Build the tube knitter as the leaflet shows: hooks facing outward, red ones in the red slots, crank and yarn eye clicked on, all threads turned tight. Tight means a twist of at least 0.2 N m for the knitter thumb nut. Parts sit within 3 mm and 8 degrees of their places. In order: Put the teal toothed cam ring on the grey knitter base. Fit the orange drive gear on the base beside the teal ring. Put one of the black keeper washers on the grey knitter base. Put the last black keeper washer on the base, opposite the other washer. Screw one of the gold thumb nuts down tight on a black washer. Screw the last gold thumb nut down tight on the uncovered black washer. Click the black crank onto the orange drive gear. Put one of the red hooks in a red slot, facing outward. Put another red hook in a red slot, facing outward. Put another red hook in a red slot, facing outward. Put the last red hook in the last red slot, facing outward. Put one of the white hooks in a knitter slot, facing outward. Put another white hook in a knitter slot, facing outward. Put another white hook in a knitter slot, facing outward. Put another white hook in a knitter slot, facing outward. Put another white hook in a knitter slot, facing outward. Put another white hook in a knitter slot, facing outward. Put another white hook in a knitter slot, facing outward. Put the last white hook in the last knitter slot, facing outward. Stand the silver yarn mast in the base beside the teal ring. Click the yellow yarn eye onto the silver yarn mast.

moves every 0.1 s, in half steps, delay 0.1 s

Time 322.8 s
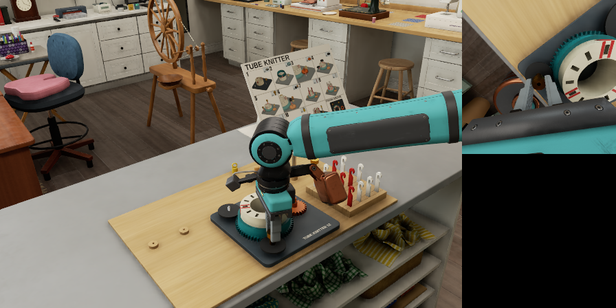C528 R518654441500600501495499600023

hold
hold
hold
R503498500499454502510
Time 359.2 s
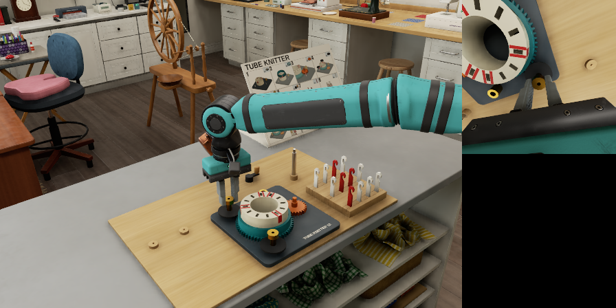C528 R494653476499600500401499485023

R504498498498648499500
R504498498498648499500
R504498498498646499500
R504498498498644499500
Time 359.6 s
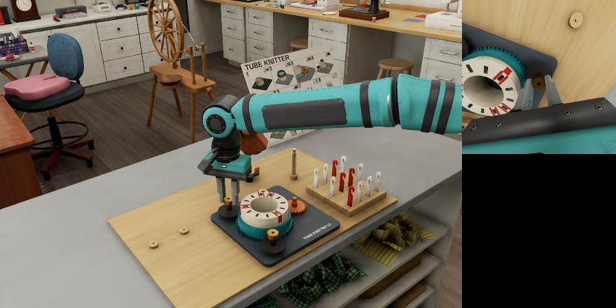C528 R494653476500600500417499555023

R504498498498644499500
R503498500498646499500
R503498500498646499500
R503498500499628502500
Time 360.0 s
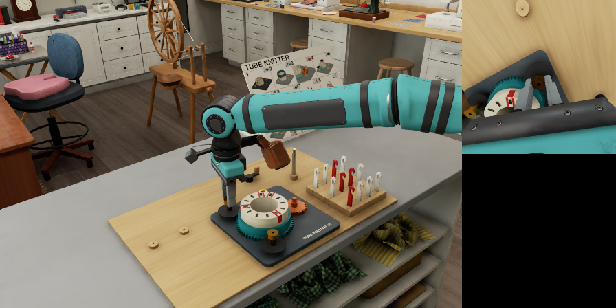C528 R494654476500600500495500600023

R503498500499586502500
hold
hold
hold
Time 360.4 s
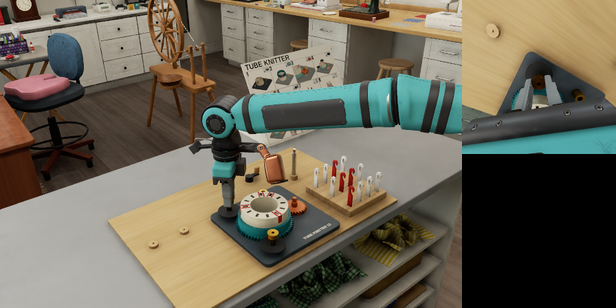C528 R494654476500600500522500598023

hold
R503498500500454500510
R503498500500408500509
R503498500500370500500
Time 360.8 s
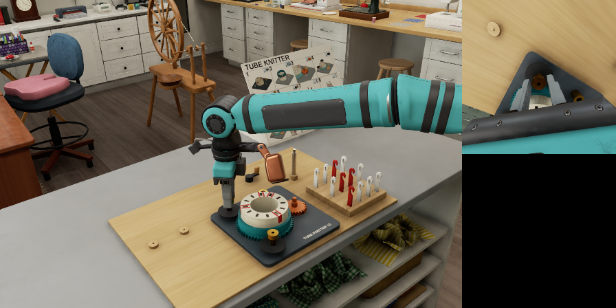C528 R494654476500600500502500600032

R501496498500358500500
R501496498500356500500
R501496498500354500500
R503498500500354500500
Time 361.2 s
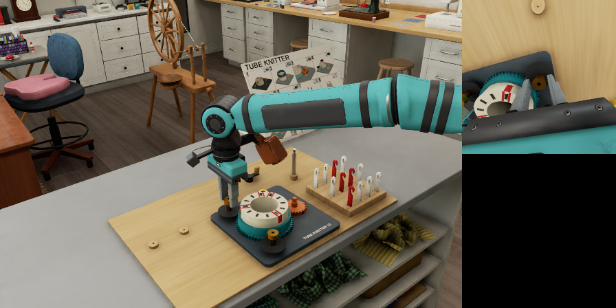C528 R494654476500600500429500570032

R503498500500354500500
R503498500499356502500
R503498500499356502500
R503496500500356503500
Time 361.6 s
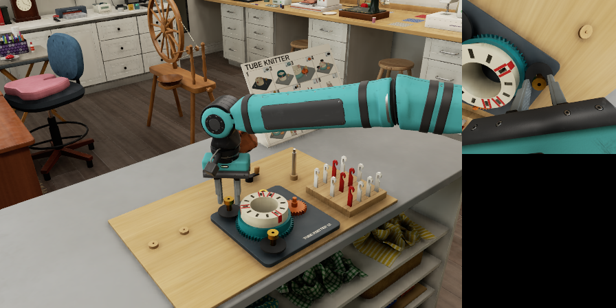C528 R494654476501600499401500485032

R503496500502354501500
R503496500502354501500
R503498500500354500500
R503498500499356502500
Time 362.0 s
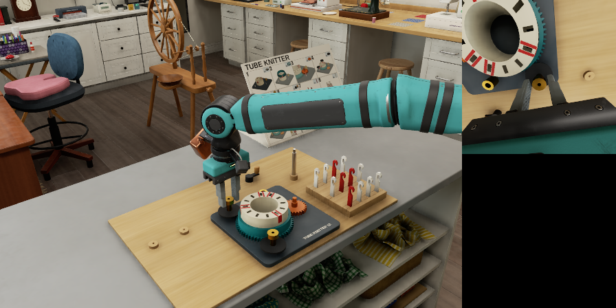C528 R494654476501600500445501416032

R503498500499356502500
R503496500499356502500
R503496500499354502500
R503496500500354500500
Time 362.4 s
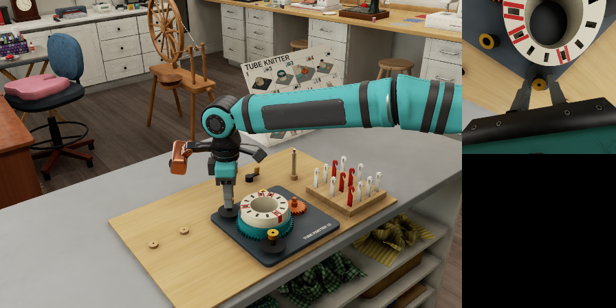C528 R494654476500600500525500403032

R503498500500354500500
R503498500500356500500
R503498500499356502500
R503496500499356502500
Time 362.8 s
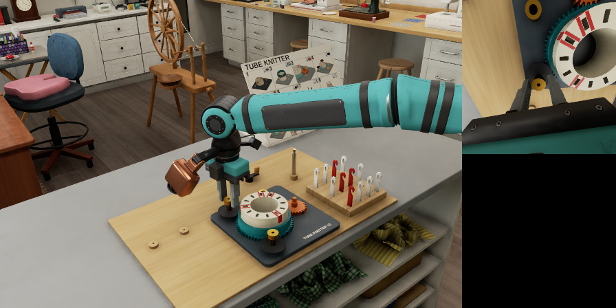C528 R494654476500600500583500444032

R503496500500354500500
R503496500500354500500
R503498500500354500500
R503498500500356500500
